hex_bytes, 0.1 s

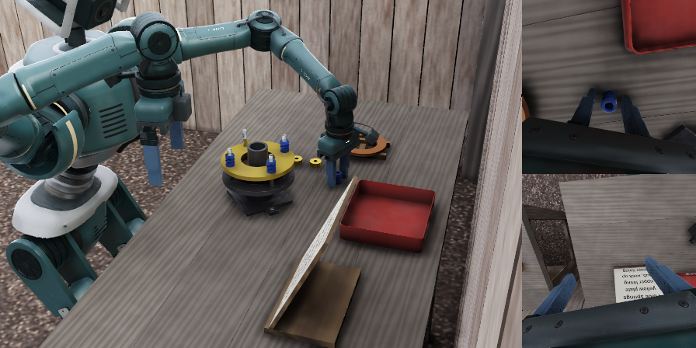R -169 549 980, -1 100 0, 18 0 98, 110. L 166 882 1460, 0 100 0, -66 0 -75, 40. Base. Camera 898, -1 51 86, 100 3 0

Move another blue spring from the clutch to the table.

80080080080080080000080080073C800800800A3C800800800
